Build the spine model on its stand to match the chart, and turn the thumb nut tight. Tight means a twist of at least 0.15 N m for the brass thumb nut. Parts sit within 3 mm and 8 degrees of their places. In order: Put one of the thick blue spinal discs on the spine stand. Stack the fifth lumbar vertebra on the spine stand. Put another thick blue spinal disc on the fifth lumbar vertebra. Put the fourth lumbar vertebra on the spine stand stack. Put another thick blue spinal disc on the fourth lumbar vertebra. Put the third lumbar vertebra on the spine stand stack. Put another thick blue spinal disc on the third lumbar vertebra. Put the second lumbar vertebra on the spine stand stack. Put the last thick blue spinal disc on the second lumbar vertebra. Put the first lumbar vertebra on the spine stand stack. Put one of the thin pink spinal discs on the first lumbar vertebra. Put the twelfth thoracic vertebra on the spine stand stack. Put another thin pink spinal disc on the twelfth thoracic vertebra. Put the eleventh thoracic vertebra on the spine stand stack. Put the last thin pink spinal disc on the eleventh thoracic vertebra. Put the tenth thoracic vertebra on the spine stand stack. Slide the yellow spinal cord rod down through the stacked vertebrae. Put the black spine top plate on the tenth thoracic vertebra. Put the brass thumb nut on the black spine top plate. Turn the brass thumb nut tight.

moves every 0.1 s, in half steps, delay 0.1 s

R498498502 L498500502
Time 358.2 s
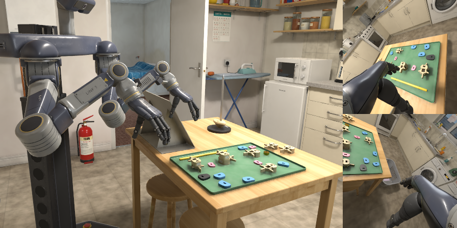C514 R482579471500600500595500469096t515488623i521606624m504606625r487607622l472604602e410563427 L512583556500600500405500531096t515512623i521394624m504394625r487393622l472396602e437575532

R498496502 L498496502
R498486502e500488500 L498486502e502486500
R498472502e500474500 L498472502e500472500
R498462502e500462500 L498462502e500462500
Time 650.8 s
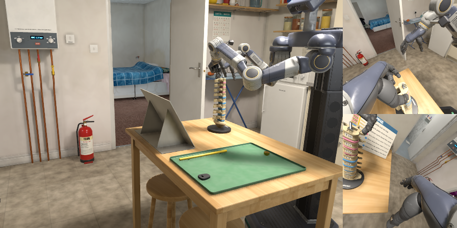C514 R591561732500600500400500494096t515488623i521606624m504606625r487607622l472604602e675560746 L575547675545588516531501405034t515486624i515419626m507456574r490460566l479461560e596542587

Lt500521498i500481497
hold
hold
hold
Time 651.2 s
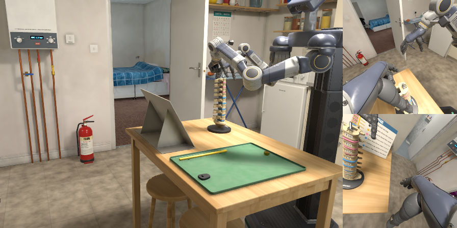C514 R591561732500600500400500494096t515488623i521606624m504606625r487607622l472604602e675560746 L575547675545588516531501405070t515511623i515395624m507456574r490460566l479461560e596542587

hold
L503478495t500497501i500508502
L502460489t500489502i500517500
L501460473t500489501i500517497e492476487
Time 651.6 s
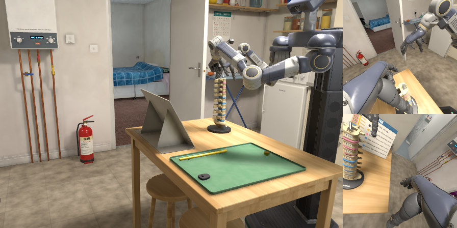C514 R591561732500600500400500494096t515488623i521606624m504606625r487607622l472604602e675560746 L575544675545588516531501405069t515511623i515398624m507456574r490460566l479461560e596541587

L497474452500500502500t500488500i500513491e494490469
L497494425499500504500t500491497i501513484e499510451
L493516406497498507500t500490492i501511487e506528434
L493534396497496509500t501487483i502510492e515540424
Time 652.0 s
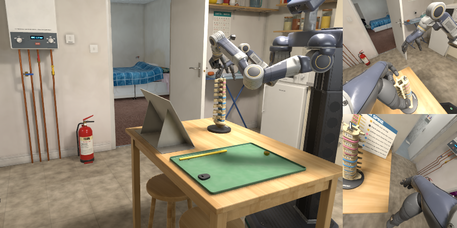C514 R591561732500600500400500494096t515488623i521606624m504606625r487607622l472604602e675560746 L574541663542589515532501405042t515496623i515421612m507456574r490460566l479461560e595540580

L493544394496498511500i502509498
L494552398494498511500t501490489i501505499
L494556401494496511500t501490496i501505500
L495560403494496513500t501490499i500504500
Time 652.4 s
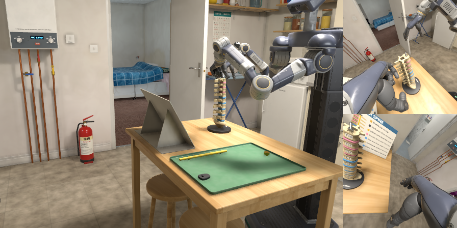C514 R591561732500600500400500494096t515488623i521606624m504606625r487607622l472604602e675560746 L571552640534593513534501406024t516482607i517430608m507456574r490460566l479461560e600550564

L495566405494496513500t499500500i500502500
L495570407494496513500t499499499i500505498m500500498r500500498l500500498e553544444
L494572410494496513500t500499500i500501500m499500501r500500501l500501500
L494574414492496514500t501497500r500500501
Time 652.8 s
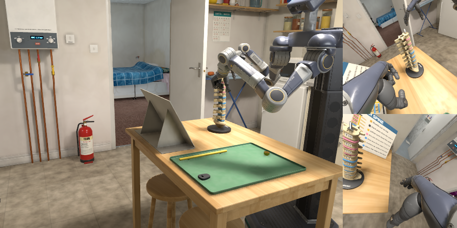C514 R591561732500600500400500494096t515488623i521606624m504606625r487607622l472604602e675560746 L569567619524596511538501407017t516477606i518434607m507456573r490460565l479461559e612561550

L495576416492496514500t501497500r500500501l500500501
L496580420494496513500t500497499i500503499m500500499r500500499l500500499
L496584421494496513500t500498500i500499500m501500500r499500500l500499500
L497586425492496514500i500499500r499500500
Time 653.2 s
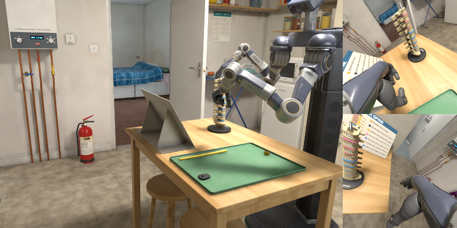C514 R591561732500600500400500494096t515488623i521606624m504606625r487607622l472604602e675560746 L567585600514599507541501409012t517473606i518435607m506457574r490460566l479461559e626572543

L497588427492496514500m500500501r500500501l500500501e562534493
L496592434494496511500e559530499
L497594440494496511500e552528509
L497592450496498509500
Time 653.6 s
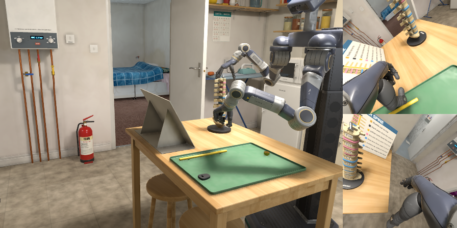C514 R591561732500600500400500494096t515488623i521606624m504606625r487607622l472604602e675560746 L566605585505600503544500410013t517473606i517433608m506457574r490460566l478461560e640580542

L499584462495498507500
L500564478497498505500
L501544492
L502522498
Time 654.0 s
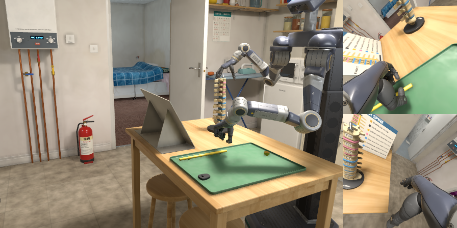C514 R591561732500600500400500494096t515488623i521606624m504606625r487607622l472604602e675560746 L565622578500600500545500411013t517473606i517433608m506457574r490460567l478461560e648585546

hold
hold
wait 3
L500498500
hold
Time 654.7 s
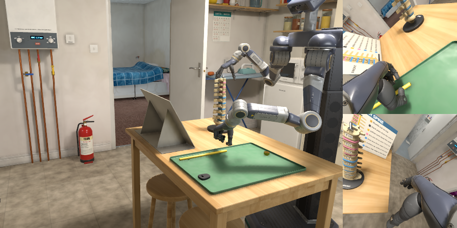C514 R591561732500600500400500494096t515488623i521606624m504606625r487607622l472604602e675560746 L565624578500600500545500411013t517473606i517433608m506457574r490460567l478461560e649585546

hold
hold
L502518500
L500536502
L502542502
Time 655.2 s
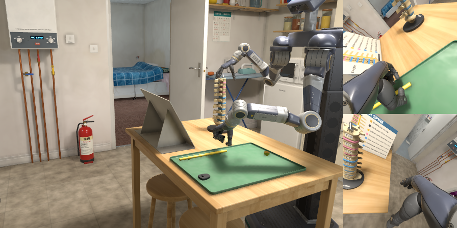C514 R591561732500600500400500494096t515488623i521606624m504606625r487607622l472604602e675560746 L565625578500600500545500411013t517473606i517433608m506457574r490460567l478461560e649585547

L502538500500498502500
L502528500
L502516500
L502508500
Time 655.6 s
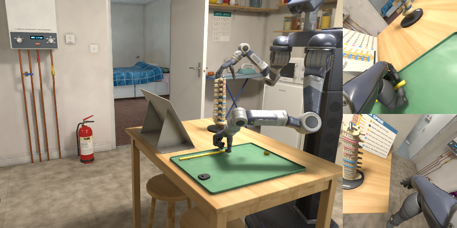C514 R591561732500600500400500494096t515488623i521606624m504606625r487607622l472604602e675560746 L565634578500600500546500411013t517473606i517433608m506457574r490460567l478461560e650587549

hold
hold
hold
hold
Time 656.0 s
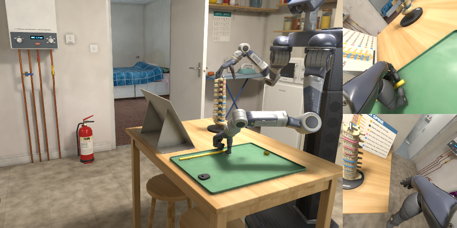C514 R591561732500600500400500494096t515488623i521606624m504606625r487607622l472604602e675560746 L565635578499600500546501411013t517473606i518434607m506457574r490460567l478461560e650587549

hold
Lt500496500i500504500
Lt500495500
Li501505500
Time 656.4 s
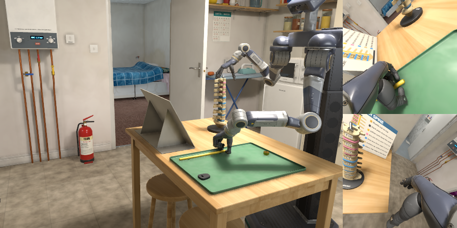C514 R591561732500600500400500494096t515488623i521606624m504606625r487607622l472604602e674560746 L565635578499600500546500411010t517471606i517435608m506457574r490460567l478461560e650587549

Lt501497500i501505500
Li501505500
Li500505500
Lt500498500i500505500
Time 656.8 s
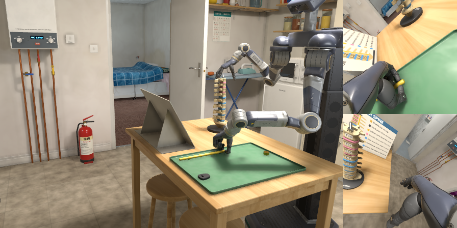C514 R591561732500600500400500494096t515488623i521606624m504606625r487607622l472604602e674560746 L565635578500600500546500411003t518467607i519441608m506457574r490460567l478461560e650587549

Lt500497500i499500500
Lt500497500i500499500
Lt500501499i500502499
Lt500499498i501505498m500500499r500500498l501500499
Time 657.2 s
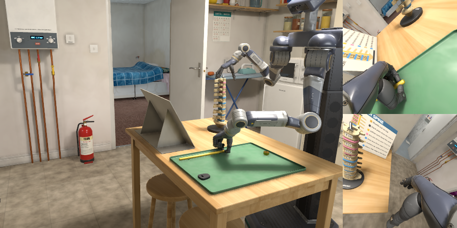C514 R591561732500600500400500494096t515488623i521606624m504606625r487607622l472604602e675560746 L565635578500600500546500411001t518465607i518441608m506457574r490460567l478461560e650587549

Lt500496497i501508496m500500497r500500497l501500497
L502496500t501494497
L502480500498500502500i502507496m500500497r500500497l501500497
L502462498497500507500t501493497m500500497r500500497l501500497
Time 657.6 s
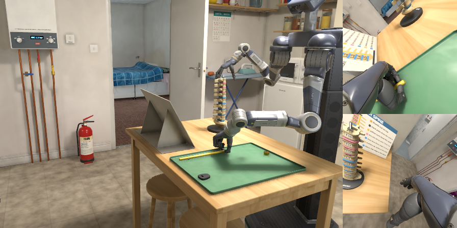C514 R591561732500600500400500494096t515488623i521606624m504606625r487607622l472604602e674560746 L565634578500600500546500411001t518466606i518443608m506457572r490460564l479461557e650587549

L502444500494500513500m500500497e513500494
L504428501489500520500m500500497r500500497l500500498
L502414502485500527500m500500497r500500497l500500498
L500408502485500531500
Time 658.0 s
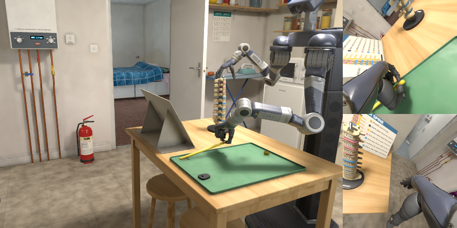C514 R591561732500600500400500494096t515488623i521606624m504606625r487607622l472604602e675560746 L565620578487599493546500411001t518466606i520443608m506457568r490460560l479461554e653587549

L500406502485500529500m500500497r500499497l500499498
L498406500486500525500
L496406501493500516500
L495406505i500507497m500499498r499499499l500499499
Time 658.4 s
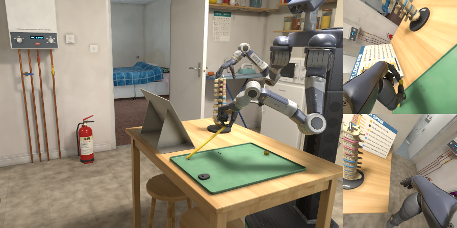C514 R591561732500600500400500494096t515488623i521606624m504606625r487607622l472604602e675560746 L563599578467593483546500411000t518465606i520443608m506456565r490459557l479460552e655588549

L493406507e438456450
L494406509502500498500
L494406511503496495500m500499499r500498499l500499499
L495406515505494493500
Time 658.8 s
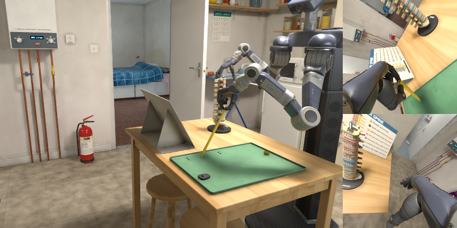C514 R591561732500600500400500494096t515488623i521606624m504606625r487607622l472604602e674560746 L561578580468593483546500411001t518465606i519444608m506455563r490459557l478459551e643579539

L495406517506494491500
L494406521506492491500t500496498i500504498
L494408525506490489500t499499500i500501500
L497410529508490488500i500502500e435426500
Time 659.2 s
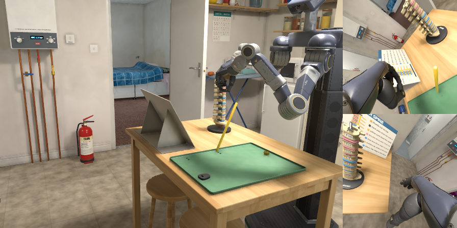C514 R591561732500600500400500494096t515488623i521606624m504606625r487607622l472604602e675560746 L560557585475596486551501414000t518461604i519448606m506455562r490457556l478458551e626565535

L500430524507492493500t499498502i500501501m500502512r500503510l501503509
L502466512i500501501
L502494502502500498500t500497502
Lt501500500i500501500
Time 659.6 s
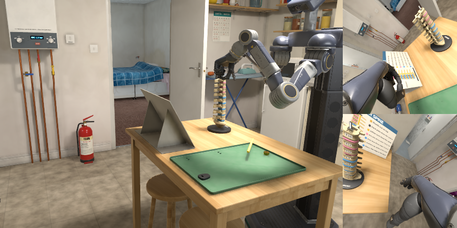C514 R591561732500600500400500494096t515488623i521606624m504606625r487607622l472604602e675560746 L560546589481597488555501417000t517460606i519448608m506457573r490460565l479461558e616554536

Lt501498499i501503499m500499499r500500499l500499499
Lm500500497r500500497l500500498
Lm500500497l501500497
Lm500500497r500500497l501500497
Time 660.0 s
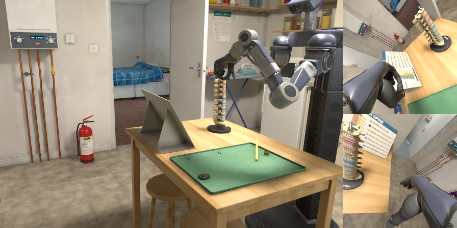C514 R591561732500600500400500494096t515488623i521606624m504606625r487607622l472604602e675560746 L560546589481598489555501416000t518460606i520449608m506457572r490460564l479461558e616554536

Lm500500497r500499498
Ll500499499
Lr500499499l500499499
hold
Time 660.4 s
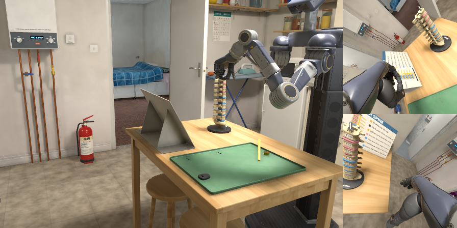C514 R591561732500600500400500494096t515488623i521606624m504606625r487607622l472604602e675560746 L560546589481598489555501416000t518460606i520449608m506457569r490459561l479460556e616554536

hold
hold
hold
hold
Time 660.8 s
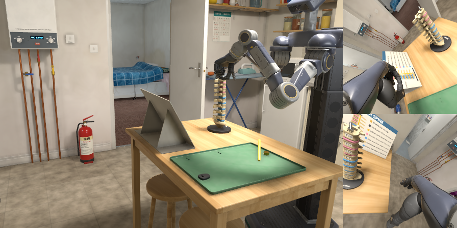C514 R591561732500600500400500494096t515488623i521606624m504606625r487607622l472604602e675560746 L560546589481598489555501416000t518460606i520449608m506457569r490459561l479460555e616554536

L521506494502494498500
L545514488505486495500e527512479
L570520481508474490500e550508452
L591526475512466486500i500502498e570502438
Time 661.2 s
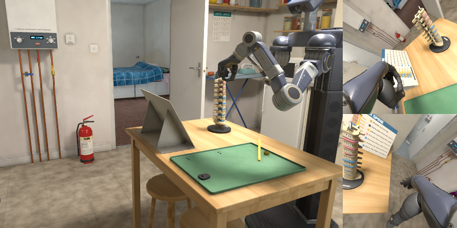C514 R591561732500600500400500494096t515488623i521606624m504606625r487607622l472604602e675560746 L566548588485598490561501421000t518460606i520449608m506457569r490459561l479460555e619555534

L602528471517458483500e584506438
L606528470519452482500e598502437
L608528470521450484500i500502499e609512452
L606530470524452486500e626522467
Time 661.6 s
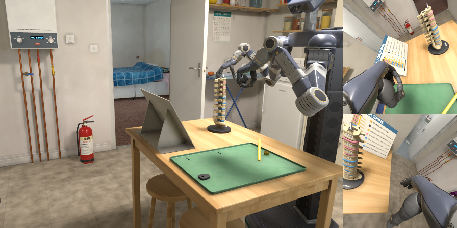C514 R591561732500600500400500494096t515488623i521606624m504606625r487607622l472604602e675560746 L589555582498600500584501446000t518460606i520449608m506457569r490459561l479460555e637556520

L599536472522458488500e635538492
L587540476517464491500e639542513
L558540485511476494500e609542529
L527534491506488497500e565538535
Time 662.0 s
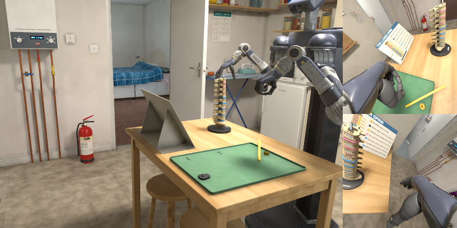C514 R591561732500600500400500494096t515488623i521606624m504606625r487607622l472604602e674560746 L610563577503599515597501474000t518460606i519449608m506457569r490459561l479460555e668564518

L509520496t500499499
hold
hold
hold
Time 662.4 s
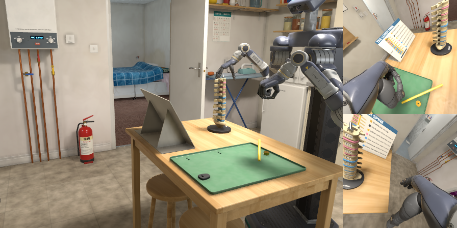C514 R591561732500600500400500494096t515488623i521606624m504606625r487607622l472604602e674560746 L611567577504598517597500477000t518461606i519449608m506457569r490459561l479460555e677570523

Lt500498499
hold
R502496500 L502502500
R502490500e500490500 Le513502514
R502480500e502480498 Li500501499e521500525
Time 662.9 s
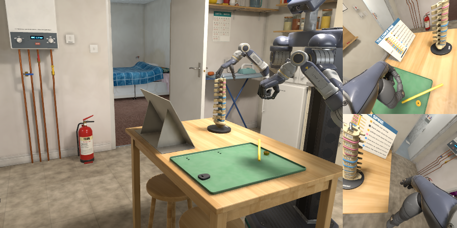C514 R591560732500600500400500494096t515488623i521606624m504606625r487607622l472604602e674560746 L611567577504599517597500477000t518461606i519449608m506457569r490459561l479460555e677570523

R504472499e502474498 Le528498531
R504468499e500470500 Le531496537
R502468500e500468500 Le531492537
R502470500e500472500 L502498498e528490533
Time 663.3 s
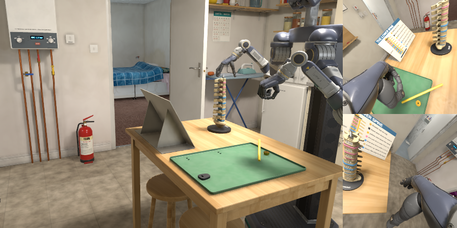C514 R591554732500600500400500494096t515488623i521606624m504606625r487607622l472604602e674554746 L612567577504598517597500477000t518460606i519448608m506457569r490459561l479460555e682569529

R502476500e500478500 Le521490527
R502486500e500486500 L502498500
hold
hold
